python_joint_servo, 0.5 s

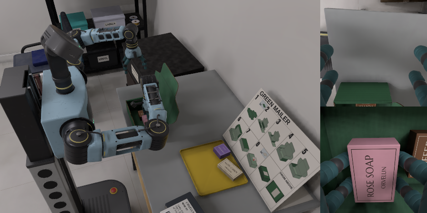R joints 79 1 -85 88 79 -94 -6, 393 86 839, 0 -1 -100, -3 100 -1, 46, tips 19 -31 130, 19 32 131, -19 32 131, -19 -31 131. L joints 69 89 -57 115 93 -100 -151, 390 408 936, 3 1 -100, 100 6 3, 95, tips 18 56 131, 19 -56 131, -19 -56 131, -19 56 131. Torso joints 605. Base. Camera 173 -907 1815, 20 72 -66, 96 -28 -2
right.servo_j([1.383, 0.023, -1.488, 1.534, 1.376, -1.647, -0.106])
right.gripper.move(0.046)
right.move_thumb(0.019, -0.031, 0.130)
right.move_index(0.019, 0.032, 0.131)
right.move_middle(-0.019, 0.032, 0.131)
right.move_ring(-0.019, -0.031, 0.131)
left.servo_j([1.206, 1.555, -0.997, 2.008, 1.628, -1.742, -2.628])
left.gripper.move(0.095)
left.move_thumb(0.018, 0.056, 0.131)
left.move_index(0.019, -0.056, 0.131)
left.move_middle(-0.019, -0.056, 0.131)
left.move_ring(-0.019, 0.056, 0.131)
torso.move(0.605)
base.move(0.000, 0.000, 0.000)

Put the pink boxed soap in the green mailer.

right.servo_j([1.326, 0.027, -1.537, 1.509, 1.316, -1.582, -0.125])
right.gripper.move(0.032)
right.move_thumb(0.019, -0.019, 0.128)
right.move_index(0.019, 0.012, 0.126)
right.move_middle(-0.019, 0.012, 0.126)
right.move_ring(-0.019, -0.012, 0.126)
left.servo_j([1.205, 1.556, -0.997, 2.008, 1.629, -1.740, -2.629])
left.gripper.move(0.096)
